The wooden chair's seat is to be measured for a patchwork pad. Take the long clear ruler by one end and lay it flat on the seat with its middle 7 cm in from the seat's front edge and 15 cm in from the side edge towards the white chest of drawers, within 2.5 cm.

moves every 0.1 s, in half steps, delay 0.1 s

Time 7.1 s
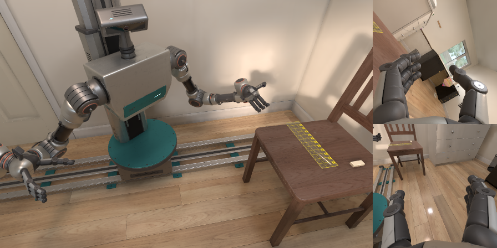C541 R387651359593532482484490402126t500425645i523574647m500574647r477574647e331691429 L592653468522486403452412502060t500540645i523462647m500462647r477462647e516702560

L584544544532482532500e554438577
L585546541535486532500
L584548539537488536500
L583552537541492538500
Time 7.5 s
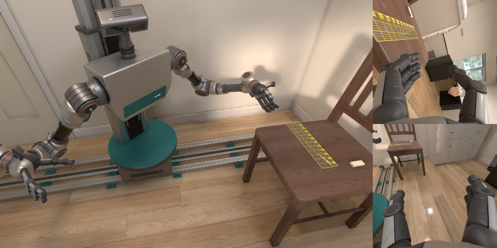C541 R387651359593532482484490402126t500425645i523574647m500574647r477574647e331691429 L609663476531512406473406479060t500540645i523462647m500462647r477462647e529687575

L583554537543496539500
L581556534545500540500
L576556527543502541500
L564554504535502532500
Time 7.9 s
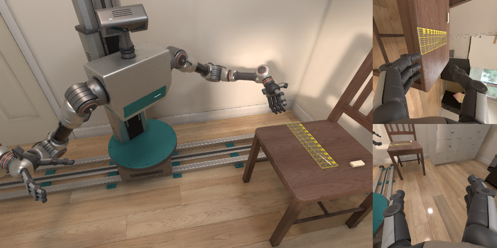C541 R387651359593532482484490402126t500425645i523574647m500574647r477574647e331691429 L626676484523549416500414450060t500540645i523462647m500462647r477462647e548666576

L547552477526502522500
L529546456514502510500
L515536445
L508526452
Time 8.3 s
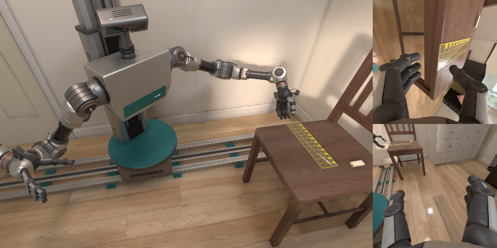C541 R387651359593533482484490402126t500425645i523574647m500574647r477574647e331691429 L635687478513564424511423437060t500540645i523462647m500462647r477462647e557664563

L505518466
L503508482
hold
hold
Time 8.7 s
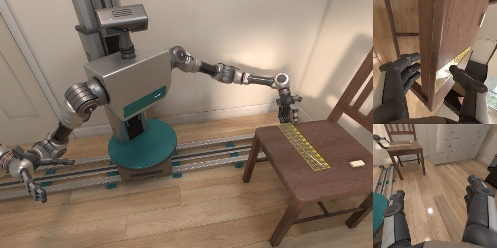C541 R387651359593532482484490402126t500425645i523574647m500574647r477574647e331691429 L636690472514564424511423437060t500540645i523462647m500462647r477462647e558665559

hold
L483500496501498502500t500504500i500496500m500496500r500496500
L465502494504496502500
L450502492504496502500t500503500e483506532
